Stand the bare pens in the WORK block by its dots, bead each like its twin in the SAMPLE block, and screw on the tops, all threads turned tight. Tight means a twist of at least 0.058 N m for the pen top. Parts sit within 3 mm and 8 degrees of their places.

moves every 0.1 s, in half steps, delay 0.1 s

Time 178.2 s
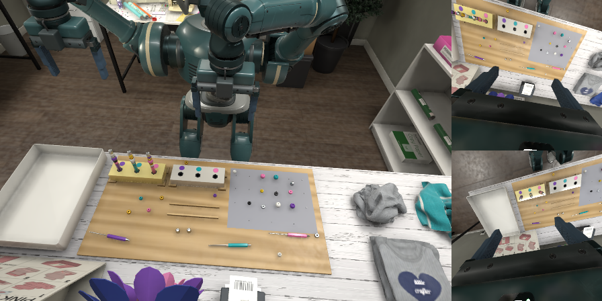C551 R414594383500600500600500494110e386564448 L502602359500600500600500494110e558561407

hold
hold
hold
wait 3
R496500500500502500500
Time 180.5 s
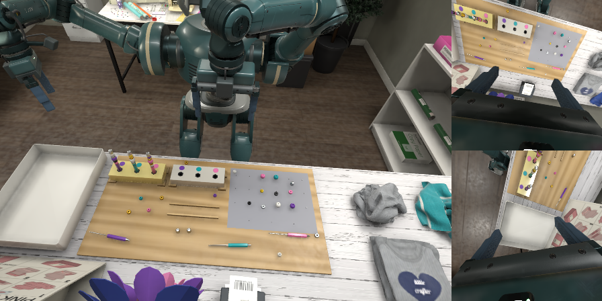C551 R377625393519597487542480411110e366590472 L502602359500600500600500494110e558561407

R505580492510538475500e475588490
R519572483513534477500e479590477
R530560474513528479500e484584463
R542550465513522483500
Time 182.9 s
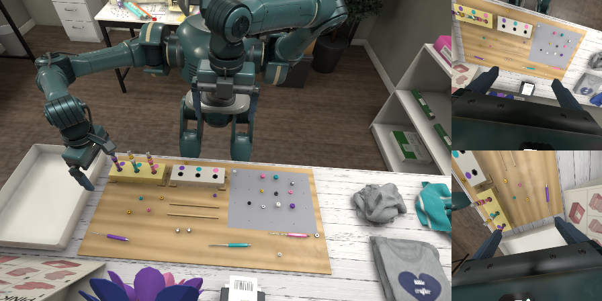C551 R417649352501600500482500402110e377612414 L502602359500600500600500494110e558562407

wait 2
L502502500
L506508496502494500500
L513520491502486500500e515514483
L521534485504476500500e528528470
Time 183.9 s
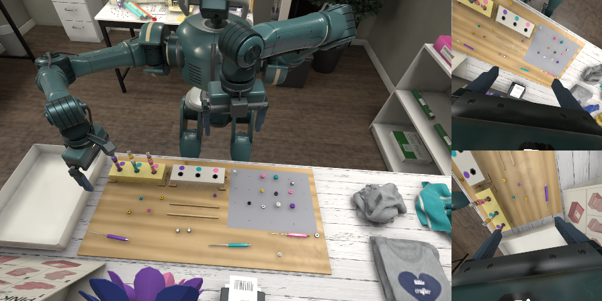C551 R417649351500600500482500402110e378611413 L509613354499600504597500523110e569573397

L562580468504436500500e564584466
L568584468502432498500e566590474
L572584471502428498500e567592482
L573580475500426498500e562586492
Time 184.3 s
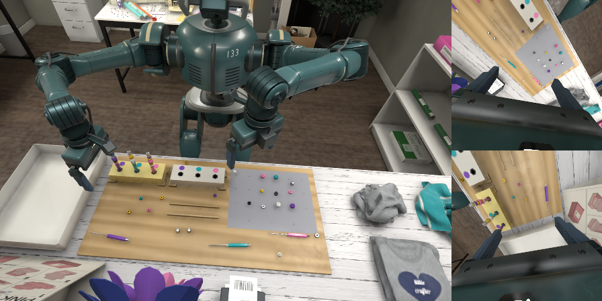C551 R417649351500600500482500402110e378612413 L521629348497600506580499560110e579587392

L575578479498426496500e560584502
L573570483496430494500e555576511
L567560488496438494500e547564515
L560550492496446496500e539550518
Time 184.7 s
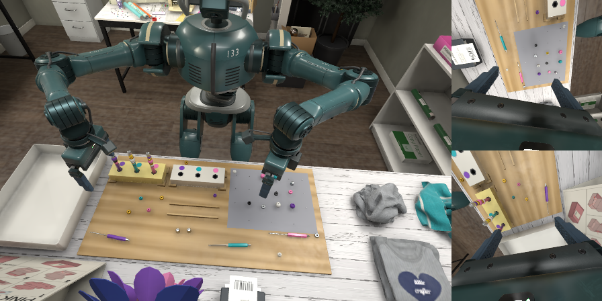C551 R417650351500600500482500402110e378612413 L539647343498600503533498594110e594608393

L550540497498456496500e531542516
L536526498498470496500e519530509
L520514499498484498500
R500502500
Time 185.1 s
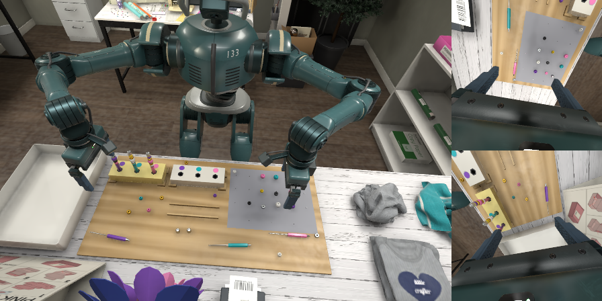C551 R417649351500600500482500402110e377611413 L548654343500600500505500600110e599614396

hold
hold
hold
R499518490500500494460 L508522494500500496460
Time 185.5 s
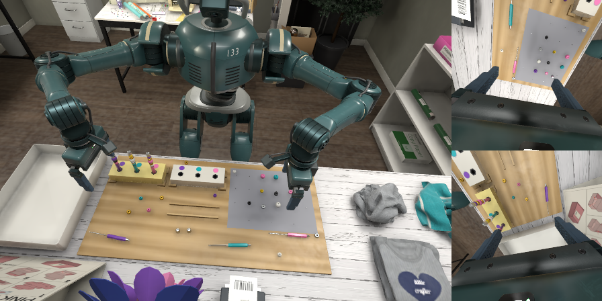C551 R417650351500600500482500402110e377611413 L548654343500600500504500600110e599614396

R497540476497500486460 L517548485499500492460
R496568462497500478460 L527578476501500488460
R495584454494500472460 L532596470499500484460
R495592450494500468460 L536606470499500482460
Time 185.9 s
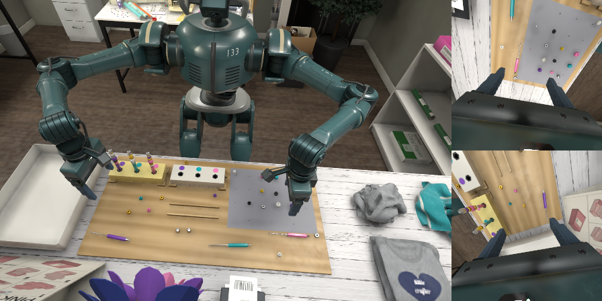C551 R416662344515599498482500402082e377618413 L554669338508600500504500600078e598619395

R495596448494500466460 L536610470499500482460
R497598450494500466460 L534610470499502484460
R497598452494500466465 L530606474499502484468
R497596454492500468500 L523590483497500486500
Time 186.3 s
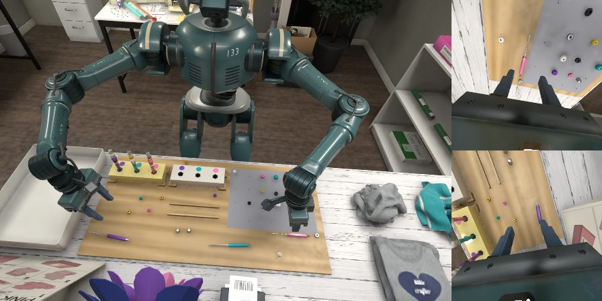C551 R415680335535593494482501402050e379627412 L560689333519598500505499600047e595626393

R497592460492500470500 L513568489497500490500
R498578472494500474500 L506538494500500494500
R499560482497500480500
R499532490497500488500 L500502500
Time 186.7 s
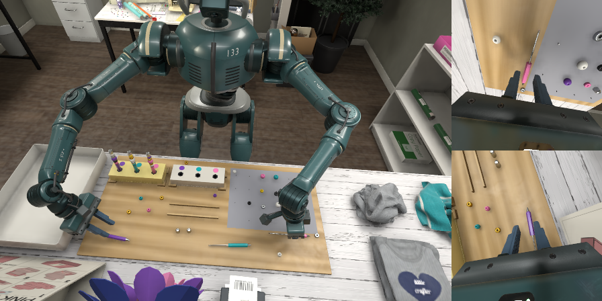C551 R415698328554584491482501402029e386638407 L563702331526597499505499600028e591632391

hold
R500500500
R500500500
hold
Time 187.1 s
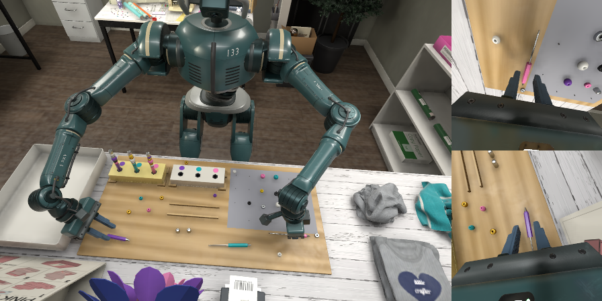C551 R415700327557582490482500402029e388641406 L563702331526597499505500600028e591632391

hold
hold
L500516500
L500532502498502500500
L500538502
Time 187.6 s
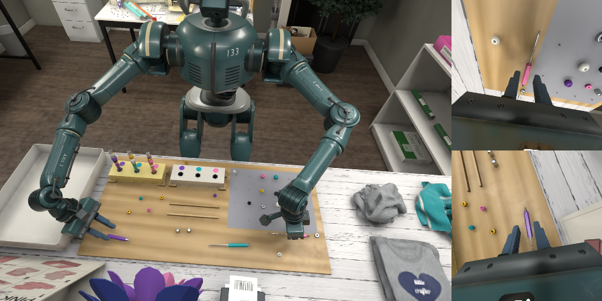C551 R415700327557582490482500402029e388641406 L563704331526597499505500600028e591632391

L502528500
L500518500
hold
hold
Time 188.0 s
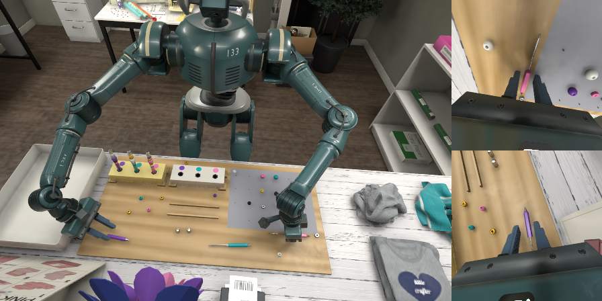C551 R415700327556582490482500402029e388641406 L563709331526597498506500600028e590635391

hold
L500500500500500498481
hold
L500500500500500500500
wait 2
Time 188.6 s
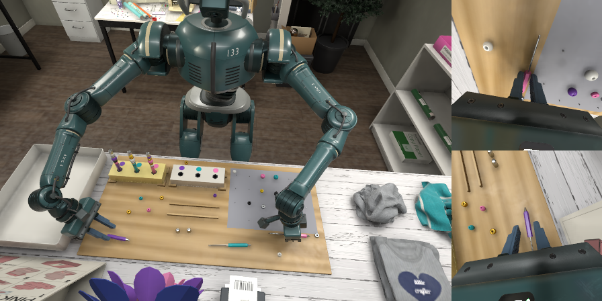C551 R414700327556582490482500402029e388641406 L563709331526596498506500600012e590635391

L500500500500500500496
L498488500500500502496
L494468502501500508500
L477450515501500522500
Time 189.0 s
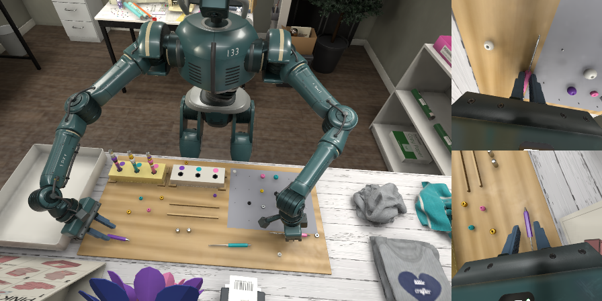C551 R414700327556582490482500402029e388641406 L562706331524597498506500600012e591634391

L450442535503500540500
L427444555503500554500
L410450568506500562500
L400456574506500566500e551508547
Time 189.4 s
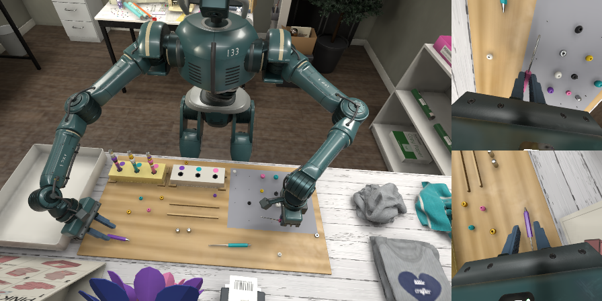C551 R415700327557582490482500402029e388641406 L548695341489599500506501600012e602632399

L397460577506500566500e545510545
L395464581506500568500
L393466581506500568500
L395468581506500568500
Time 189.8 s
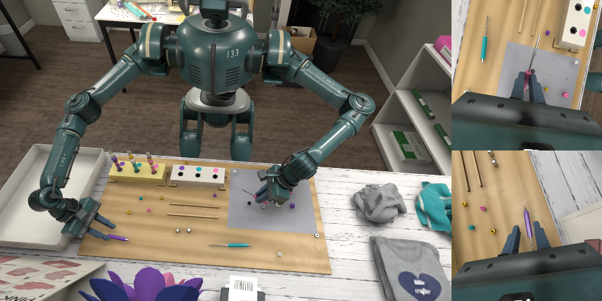C551 R415700327557582490482500402029e388642406 L530688355450587503506500600012e609634406

L397470581504500568500
L399474580504500566500
L401478580504500566500
L414488570506500560500
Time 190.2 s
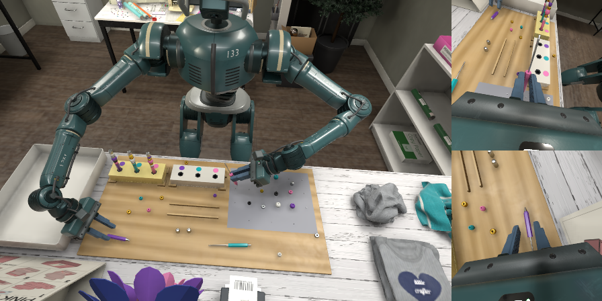C551 R415700327557582490482500402029e388642406 L508682372416554505506500600012e613642415

L437500550505500546500
L462506530502500530500
L483506515
L494502504500498504500
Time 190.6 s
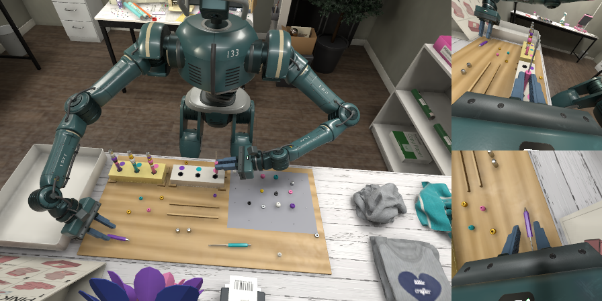C551 R415700327557582490482500402029e388642406 L496682382404527506506500600012e610655420

hold
hold
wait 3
R500516498 L502516500
R500532498500502500500 L502530498
